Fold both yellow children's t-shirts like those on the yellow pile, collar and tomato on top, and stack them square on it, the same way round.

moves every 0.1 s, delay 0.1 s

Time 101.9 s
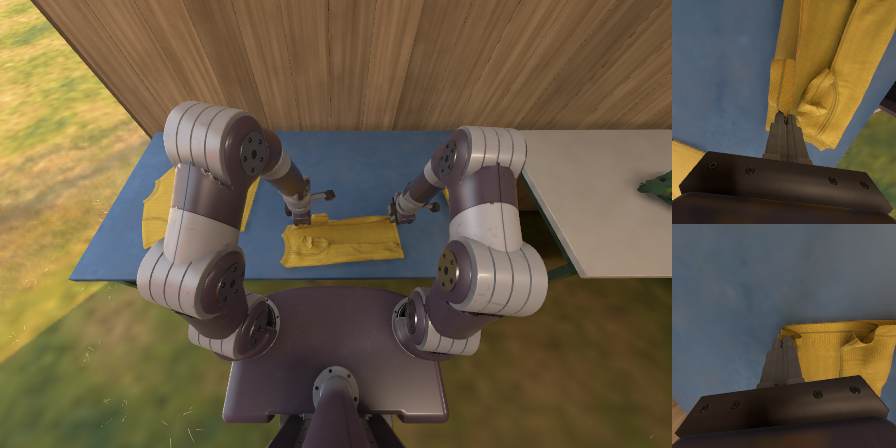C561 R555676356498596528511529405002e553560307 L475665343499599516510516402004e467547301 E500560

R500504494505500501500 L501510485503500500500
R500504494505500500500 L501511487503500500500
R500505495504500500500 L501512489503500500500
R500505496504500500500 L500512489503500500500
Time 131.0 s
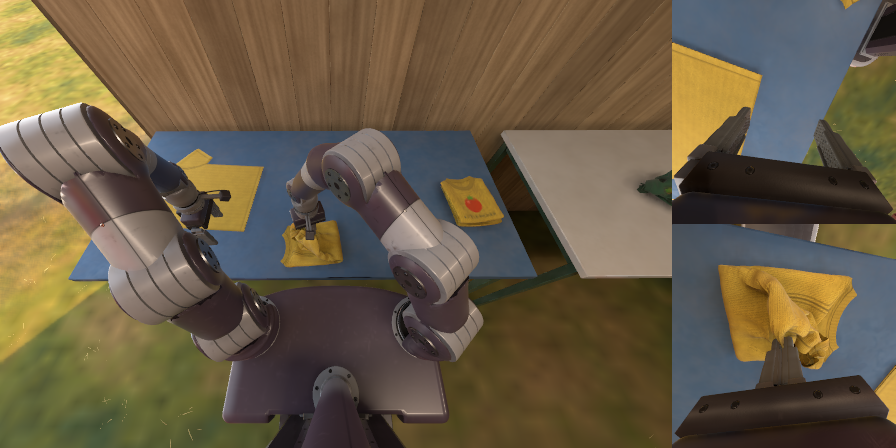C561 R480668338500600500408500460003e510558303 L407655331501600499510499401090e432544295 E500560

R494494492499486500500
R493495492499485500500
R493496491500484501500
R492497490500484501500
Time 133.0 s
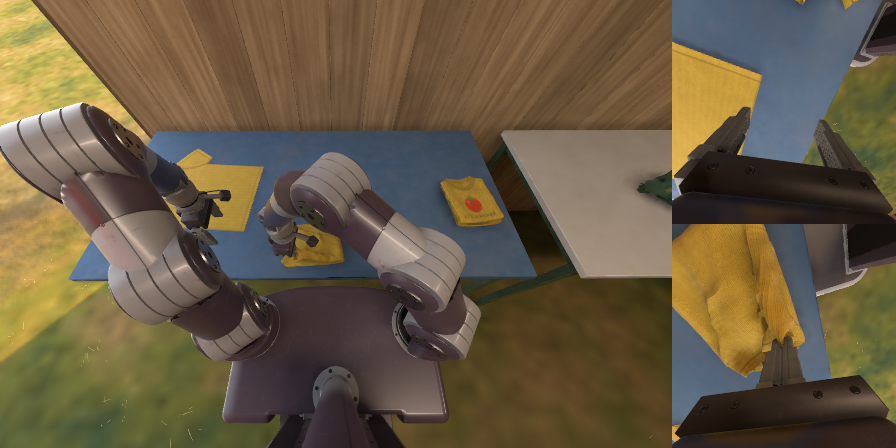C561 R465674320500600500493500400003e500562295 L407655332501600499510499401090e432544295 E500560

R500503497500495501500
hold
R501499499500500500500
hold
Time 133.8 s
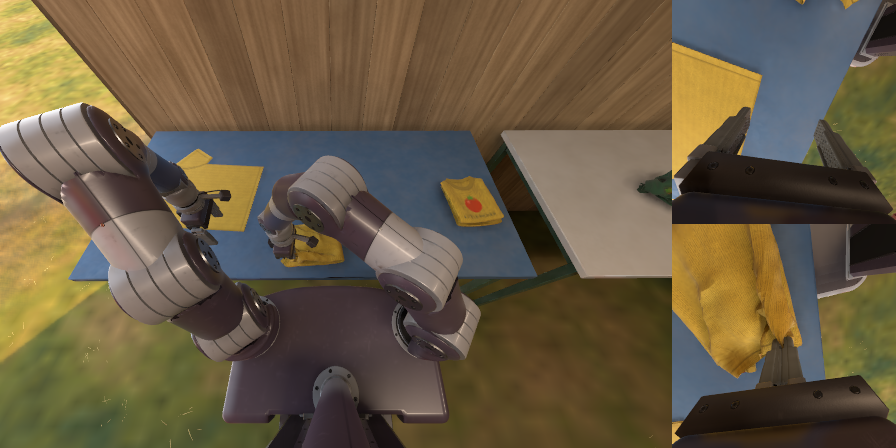C561 R464676319500600500498500400003e499563295 L407655332501600499510499401090e432544295 E500560

R500506494500497500500
R500506494500497501500
R500505494501497501500
R500505495501497500500
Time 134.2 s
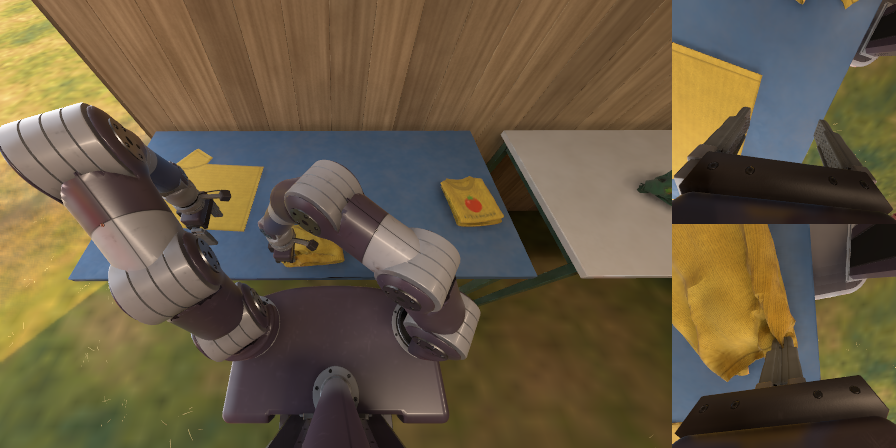C561 R464679317500600500502500400003e498564295 L407655332501600499510499401090e432544295 E500560

R501504496500498500500
hold
hold
R500499499
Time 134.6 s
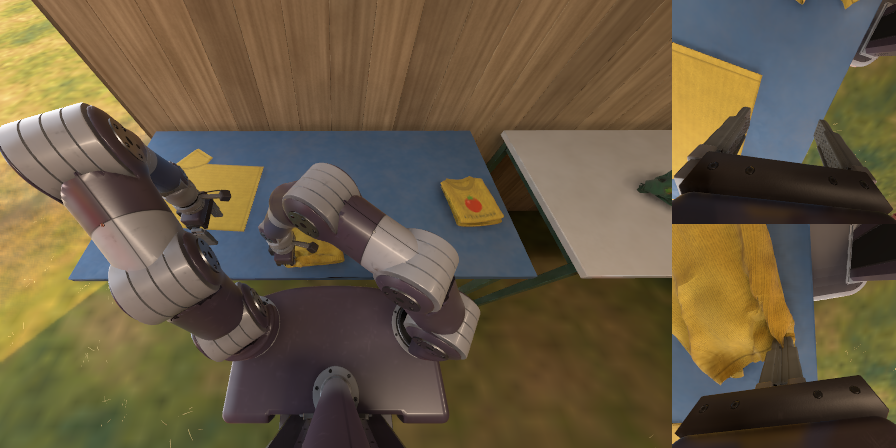C561 R464680316500600500503500400003e497565295 L407655332501600499510499401090e432544295 E500560

hold
hold
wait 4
R502498496500499500518
R502498494
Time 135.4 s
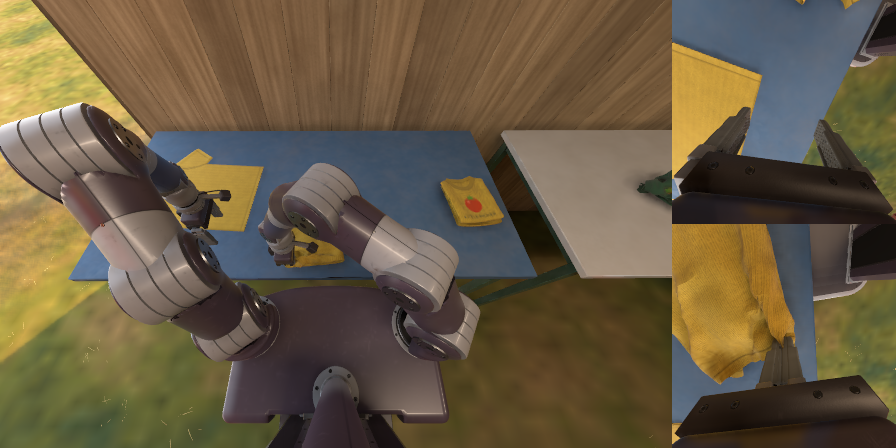C561 R464680315500600500504500400018e497565294 L407655332501600499510499401090e432544295 E500560

R501498495
R501495498500500500507
R501480499500502500500
R502465498500504500504
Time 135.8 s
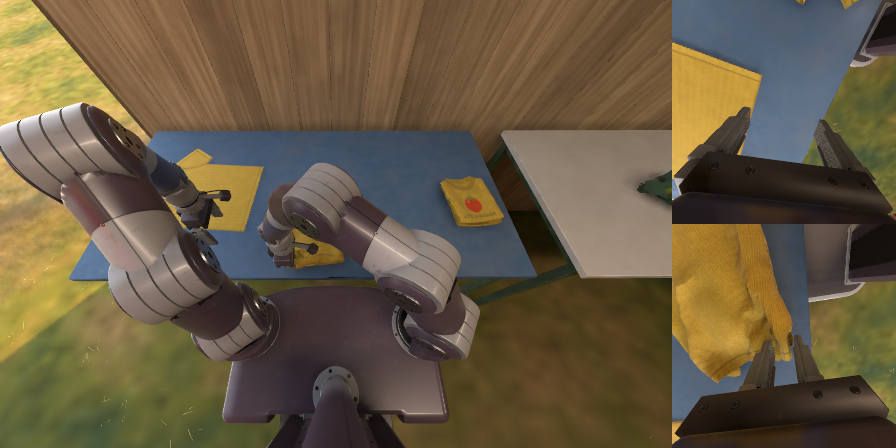C561 R464674314500600500502500400032e499562293 L407655331501600499510499401090e432544295 E500560

R505466498500507500500
R507476500500510500503
R510484502500513499500
R513487505500514499503
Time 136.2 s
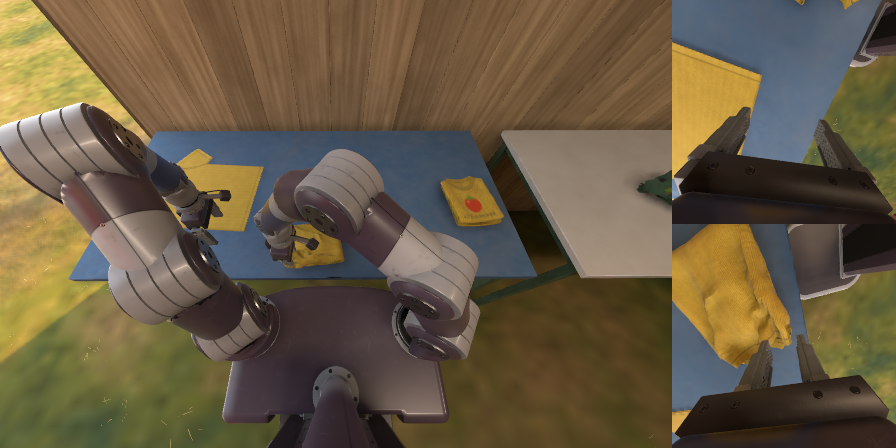C561 R466665315500600500489500401035e504554290 L407655332501600499510499401090e432544296 E500560

R517488507500514500500
R520489509500515500503
R523491509500515500500
R524492510500514500503
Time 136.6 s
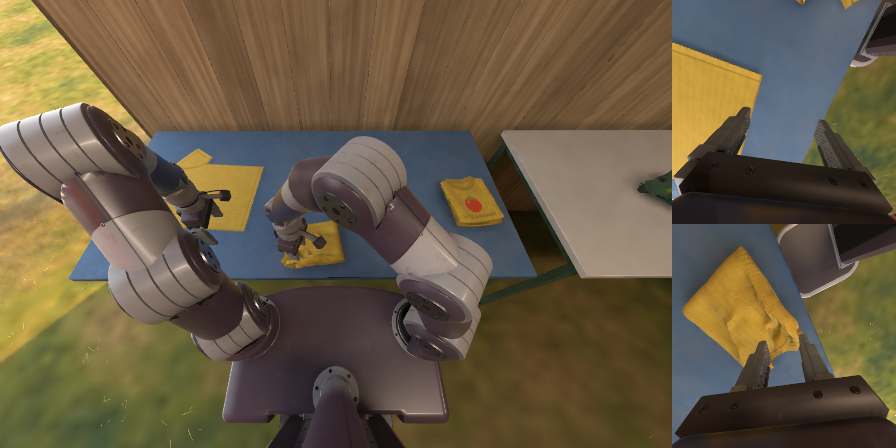C561 R474660319500600500467500406041e510550291 L407655332501600499510499401090e432544296 E500560

R525493511500514499500
R526494511500514499503
R526494511500514500500
R526495510500514500503
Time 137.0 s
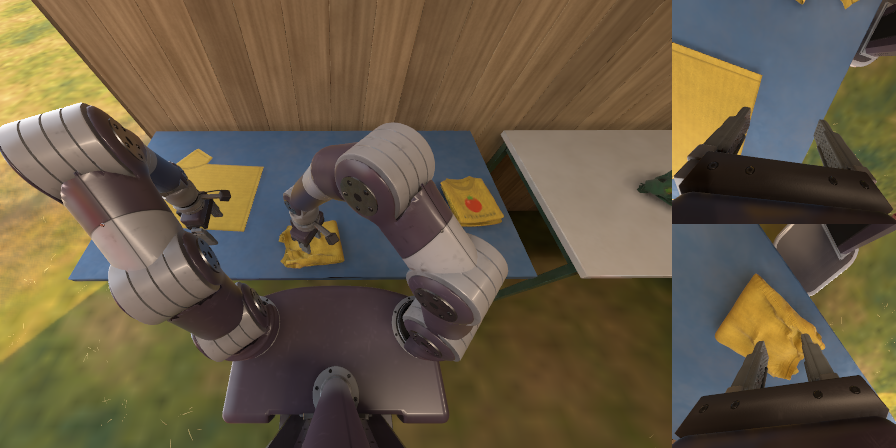C561 R485658324500600500448500415047e517547293 L407655332501600499510499401090e432544295 E500560

R525496509500515499500
R524496507500515499500
R524496506501514500500
R524497506501514500503
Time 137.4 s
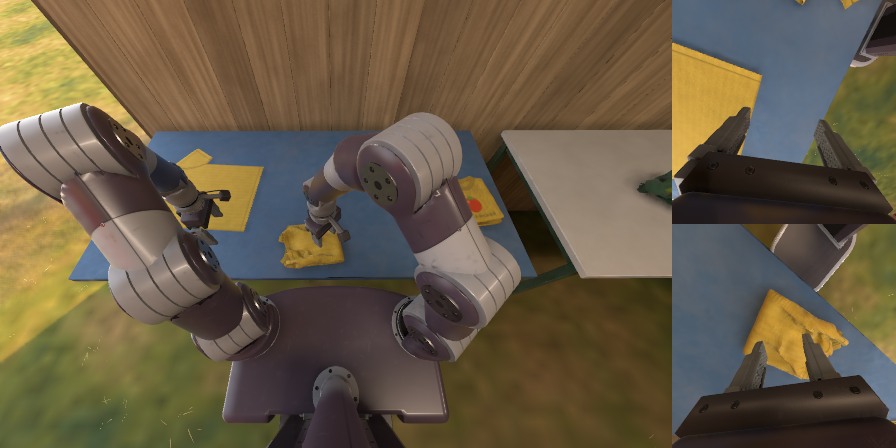C561 R495656328499600500430500428050e523545293 L407655332501600499510499401090e432544295 E500560

R524497506500514499500
R525497505500514499500
R525497505500514500500
R526497504500514500503
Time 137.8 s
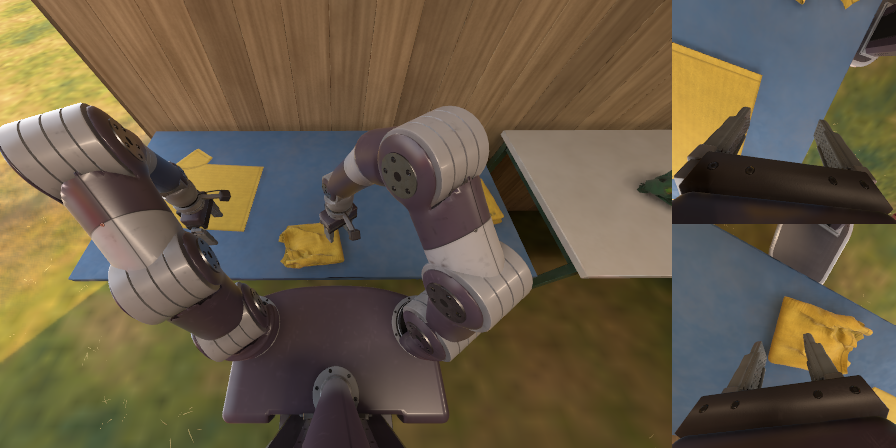C561 R506655330499600500417499445053e529543294 L407655332501600499510499401090e432544296 E500560

R526497504500514499500
R526497504500515499500
R527498504501515499500
R527498504501514500503
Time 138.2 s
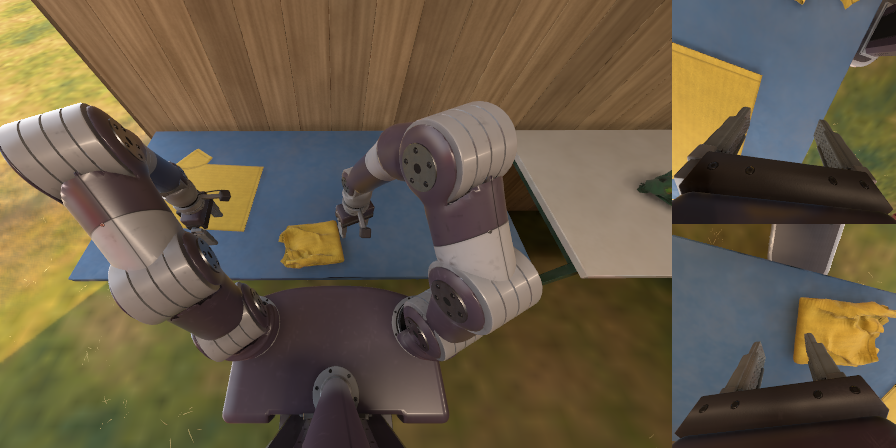C561 R517654333500600500406500465056e534542294 L407655332501600499510499401090e431544295 E500560

R527499503500514500500
R526499502500513499500
R517499501500508499500
R506499500
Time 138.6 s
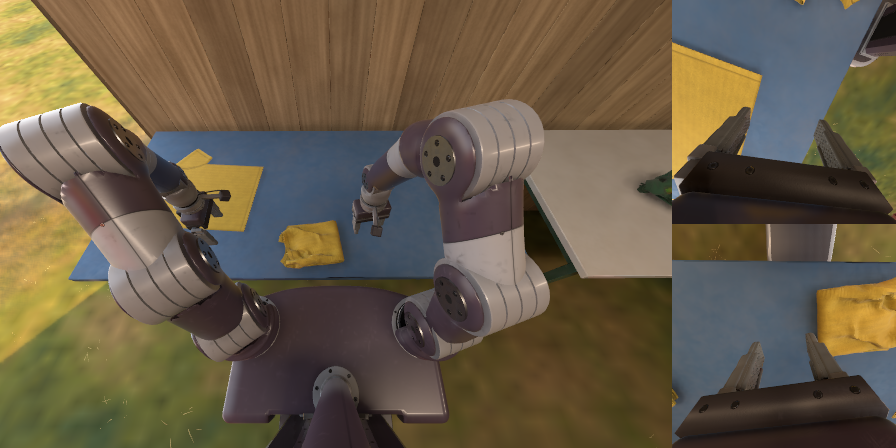C561 R527654334500600500402500482059e539541294 L406655332501600499510499401090e431544295 E500560

hold
hold
hold
hold
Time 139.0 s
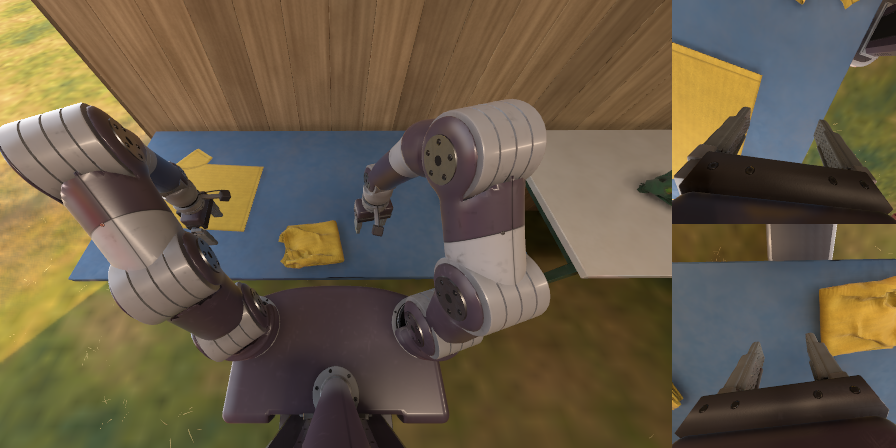C561 R527654334500600500402500482059e539541294 L407655332501600499510499401090e431544295 E500560

L509500499
L518500499
L524501499501500500500
L527502498
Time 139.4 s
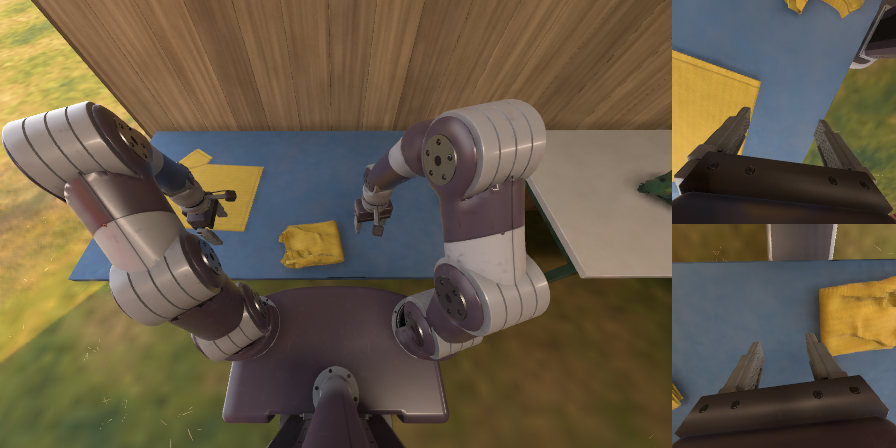C561 R527654334500600500402500482059e539541294 L413656332500600500510500401090e435543295 E500560

L530503498
L532504498500500500503
L534505499500501500500
L535506499
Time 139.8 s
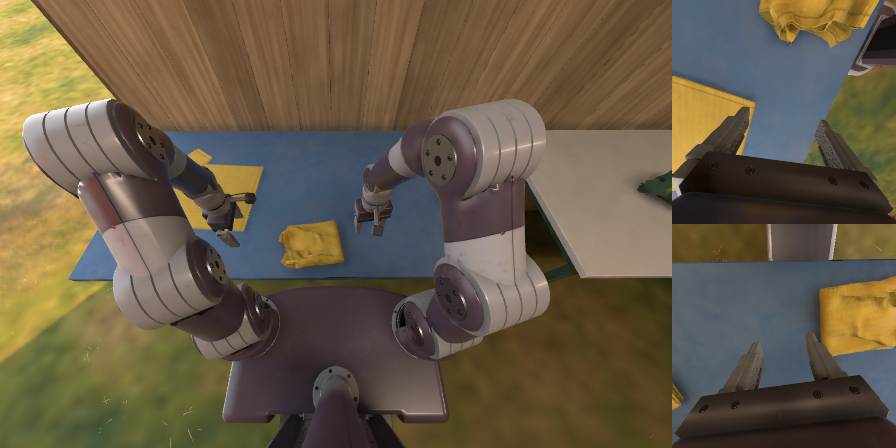C561 R527654334500600500402500482059e539541294 L426658332499600500510500401093e441543296 E500560

L536507498
L537507498
L538508498
L539508498
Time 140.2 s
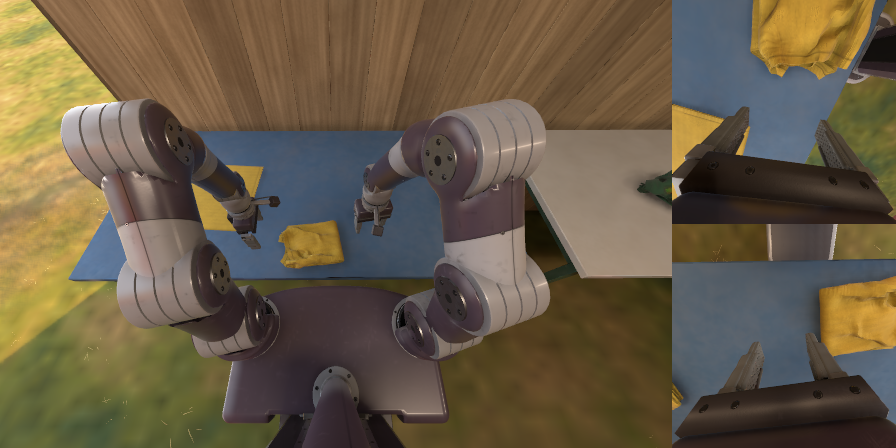C561 R527654334500600500402500482059e539541294 L442661331499600500510500400093e448543298 E500560

L541509498
L542510497
L535511498
L525513498
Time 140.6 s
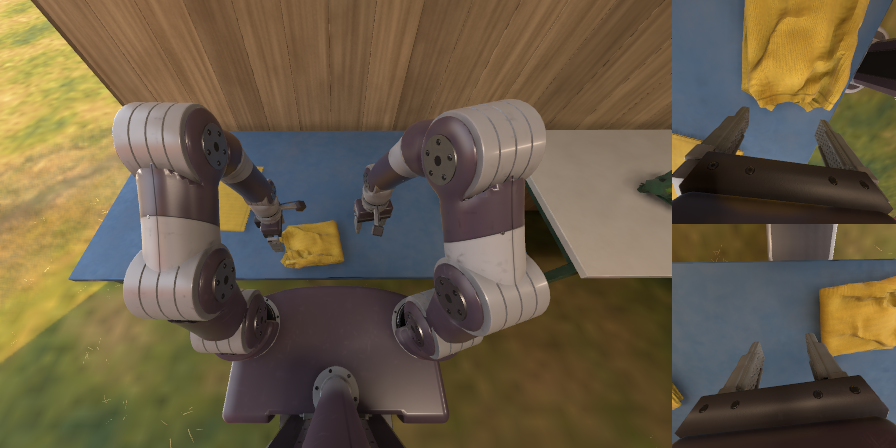C561 R527654334500600500402500482059e539541294 L458666331499600500510500400093e457546301 E500560

L513517499
L504521499
L500522500
L499520499
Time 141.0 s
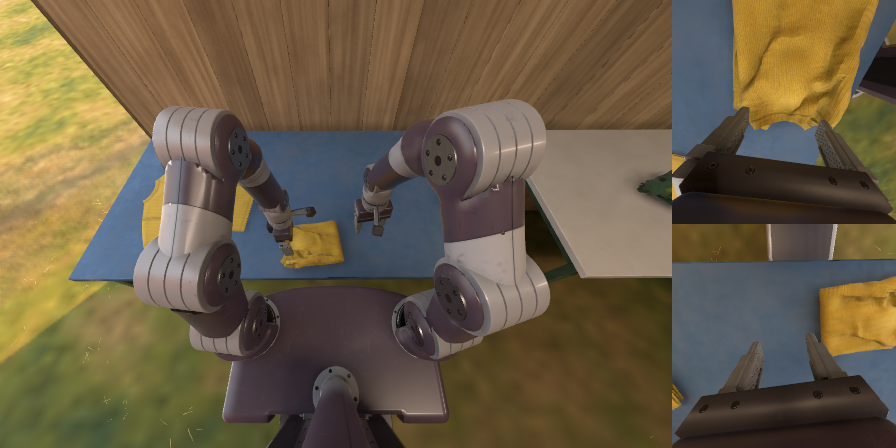C561 R527654334500600500402500482059e539541294 L461675331500600500510500400093e460552308 E500560

L500512499
hold
hold
hold
